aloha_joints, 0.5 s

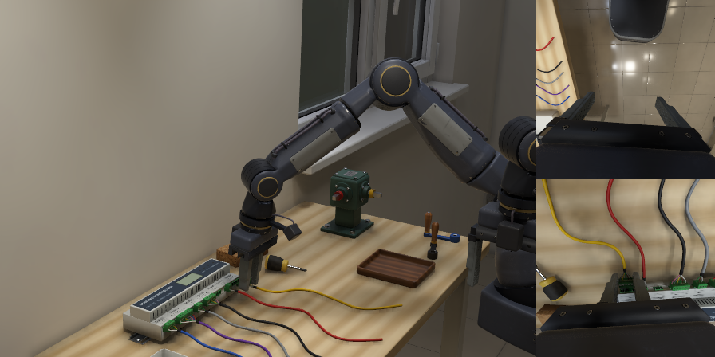R joints 59 32 12 80 -30 51 50, 364 -626 842, 2 -11 -99, 99 11 0, 25. L joints -45 41 -7 75 -11 78 43, 441 -68 1031, 0 0 -100, 0 100 0, 110. Torso joints 476. Camera 1535 300 1555, -76 -57 -31, -61 79 2
[-0.784, 0.713, -0.116, 1.305, -0.197, 1.358, 0.753, 1.00, 1.021, 0.563, 0.217, 1.393, -0.526, 0.885, 0.872, 0.23, 0.476]

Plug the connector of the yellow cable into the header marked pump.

[-0.784, 0.713, -0.116, 1.304, -0.197, 1.358, 0.753, 1.00, 1.018, 0.581, 0.211, 1.355, -0.530, 0.906, 0.863, 0.00, 0.476]
